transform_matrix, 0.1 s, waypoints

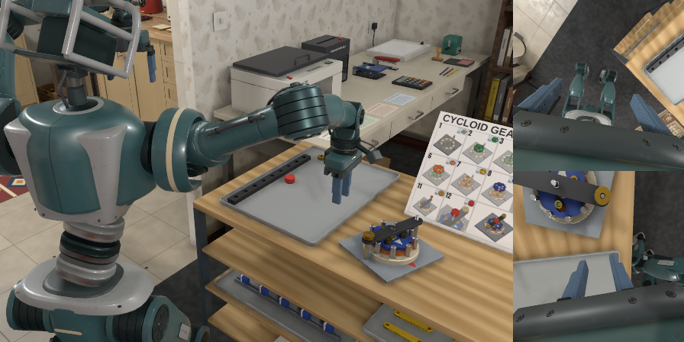R 202 -553 147, -1 0 -100, -92 40 1, 35. L 351 27 372, 0 0 -100, 0 -100 0, 110. Base. Camera -868 -559 780, 86 17 -47, 19 -98 -1
right matrix: -0.395 -0.918 -0.014 0.202 -0.919 0.395 0.004 -0.553 0.002 0.014 -1.000 0.147; gripper: 0.035
left matrix: 1.000 0.000 0.001 0.351 0.000 -1.000 0.000 0.027 0.001 0.000 -1.000 0.372; gripper: 0.110
base: 0.000 0.000 0.000

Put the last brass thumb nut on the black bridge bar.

right matrix: 0.028 -1.000 -0.007 0.340 -1.000 -0.028 0.001 -0.551 -0.001 0.007 -1.000 0.125
left matrix: 1.000 0.000 0.000 0.351 0.000 -1.000 0.000 0.028 0.000 0.000 -1.000 0.372
base: 0.000 0.000 -0.001
